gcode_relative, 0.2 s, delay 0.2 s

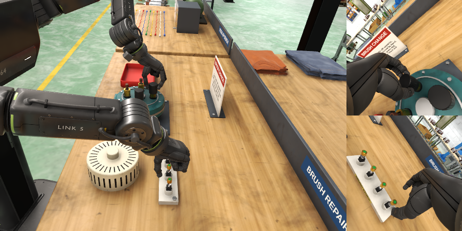R 675 -216 974, 0 0 -100, 81 58 0, 30, tips 13 10 105, 12 69 105, 5 37 62, -9 33 56, -18 33 50. L 542 122 1013, -1 -1 -100, -93 -36 2, 24, tips 12 -20 104, 20 -57 105, 5 -57 105, -8 -35 48, -18 -34 44. Base. Camera 731 -655 1435, -12 82 -56, 98 19 7

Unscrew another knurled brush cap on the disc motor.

T1 G91 G1 X-0.2 Y-0.9 Z-0.1 A0.0 B0.0 C0.0 S30.8
T2 G91 G1 X-0.1 Y-0.8 Z0.2 A0.0 B0.1 C16.3 S8.9
T2 M100 (thumb) -1.8 9.4 3.9
T2 M100 (index) 1.3 -5.5 2.4
T2 M100 (middle) 0.1 -3.9 1.7
T2 M100 (little) -0.2 0.3 -1.0
